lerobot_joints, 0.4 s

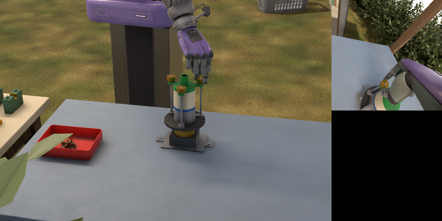R joints -40 90 66 5 -53 -8, 535 443 1000, 0 1 -100, 70 72 0, 0, tips 10 33 121, 17 63 123, 7 32 75, -8 28 68, -16 30 59. Torso joints 702. Base. Camera 1735 776 1561, -83 -30 -47, -33 94 -2
{"j1.pos": -39.9, "j2.pos": 89.9, "j3.pos": 65.8, "j4.pos": 4.9, "j5.pos": -53.0, "j6.pos": -7.5, "grip.pos": 0, "thumb_x.pos": 10.3, "thumb_y.pos": 32.5, "thumb_z.pos": 121.4, "index_x.pos": 17.2, "index_y.pos": 63.0, "index_z.pos": 122.5, "middle_x.pos": 6.8, "middle_y.pos": 31.7, "middle_z.pos": 74.8, "ring_x.pos": -8.1, "ring_y.pos": 28.2, "ring_z.pos": 68.3, "little_x.pos": -16.5, "little_y.pos": 29.9, "little_z.pos": 58.9, "t1.pos": 702.0, "forward.pos": 0.0, "left.pos": 0.0, "turn_left.pos": 0.0}

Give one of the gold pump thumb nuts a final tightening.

{"j1.pos": -44.6, "j2.pos": 89.9, "j3.pos": 64.9, "j4.pos": -15.7, "j5.pos": -55.7, "j6.pos": 27.3, "grip.pos": 0, "thumb_x.pos": 22.9, "thumb_y.pos": 66.8, "thumb_z.pos": 103.3, "index_x.pos": 22.4, "index_y.pos": 26.1, "index_z.pos": 105.5, "middle_x.pos": 6.8, "middle_y.pos": 31.7, "middle_z.pos": 71.8, "ring_x.pos": -8.1, "ring_y.pos": 28.2, "ring_z.pos": 64.3, "little_x.pos": -16.5, "little_y.pos": 30.6, "little_z.pos": 56.6, "t1.pos": 702.0, "forward.pos": 0.1, "left.pos": -0.2, "turn_left.pos": 0.0}
